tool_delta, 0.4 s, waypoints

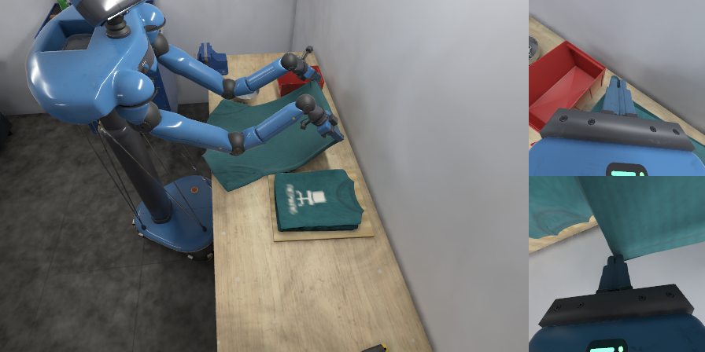R 336 896 847, 72 68 -10, 13 0 99, 3. L 282 896 1262, 68 60 42, 56 -5 -83, 3. Base. Camera 1991, 2 81 58, 100 -3 0

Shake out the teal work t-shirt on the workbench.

R500500499500500500503 L500499500500500500498 B504501500
